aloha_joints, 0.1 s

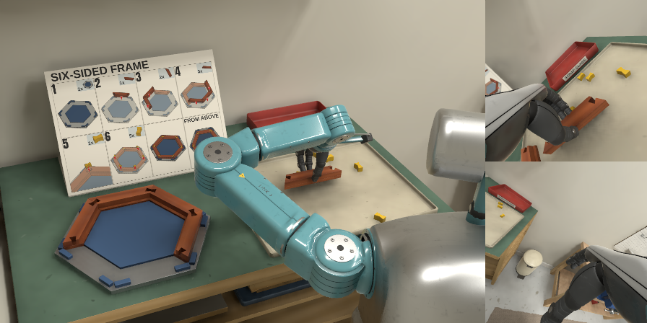R joints 166 68 -80 110 109 -115 47, 371 -333 300, 0 0 -100, 100 0 0, 96, tips 15 -12 123, 21 106 124, 4 106 125. L joints 123 49 -91 119 67 -94 88, 559 218 51, 0 0 -100, -94 -34 0, 23, tips 15 -28 124, 21 -66 125, 4 -67 125. Torso joints 143. Base. Camera -648 448 891, 83 -4 -56, -3 -100 3
[2.143, 0.851, -1.593, 2.071, 1.174, -1.636, 1.530, 0.24, 0.015, -0.028, 0.124, 0.021, -0.066, 0.125, 0.004, -0.067, 0.125, 2.897, 1.192, -1.400, 1.919, 1.910, -2.008, 0.815, 1.00, 0.015, -0.012, 0.123, 0.021, 0.106, 0.124, 0.004, 0.106, 0.125, 0.143, 0.000, 0.000, 0.000]

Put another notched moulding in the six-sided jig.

[2.179, 0.975, -1.552, 2.136, 1.219, -1.621, 1.408, 0.09, 0.018, -0.053, 0.116, 0.020, -0.049, 0.119, 0.005, -0.059, 0.122, 2.898, 1.191, -1.400, 1.919, 1.911, -2.008, 0.816, 1.00, 0.015, -0.012, 0.123, 0.021, 0.106, 0.124, 0.004, 0.106, 0.125, 0.143, 0.000, 0.000, 0.000]
